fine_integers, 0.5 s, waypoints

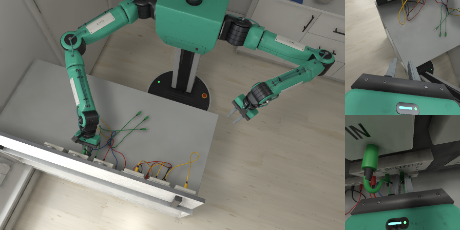R 831 -281 179, 64 2 -77, 1 -100 -1, 12. L 473 342 324, 27 -28 -92, -57 -82 9, 31. Base. Camera 1031 150 1468, -39 -7 -92, -30 95 6
83059,-28128,17907,-29401,-158,-10704,1152,47301,34168,32354,27737,-8368,5200,3064,0,0,0

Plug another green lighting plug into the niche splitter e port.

83005,-28136,17853,-29430,-148,-10658,2510,47548,34188,32235,27736,-8363,5183,3064,46,-2,11
